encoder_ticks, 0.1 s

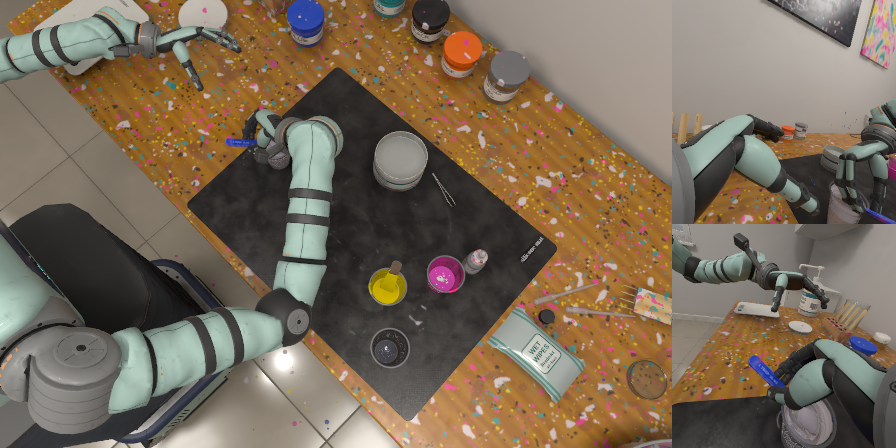R joints 57 31 -33 81 119 -90 16, 505 -27 869, -48 29 -83, 48 88 3, 11, tips 13 27 104, 18 51 105, 4 51 105. L joints 33 46 -24 109 75 -31 54, 549 100 936, 10 -89 -45, -96 3 -28, 81, tips 13 10 103, 18 -89 104, 3 -89 105. Torso joints 201. Camera 305 -476 1808, 21 22 -95, 72 -70 -1
2699,2398,1672,2964,3397,1021,2235,11,13,27,104,18,51,105,4,51,105,2423,2572,1777,3289,2905,1690,2658,81,13,10,103,18,-89,104,3,-89,105,201

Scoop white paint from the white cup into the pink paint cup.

2700,2403,1667,2986,3376,1026,2242,0,15,43,99,17,40,102,4,44,102,2423,2572,1777,3289,2905,1690,2659,81,13,10,103,18,-89,104,3,-89,105,200
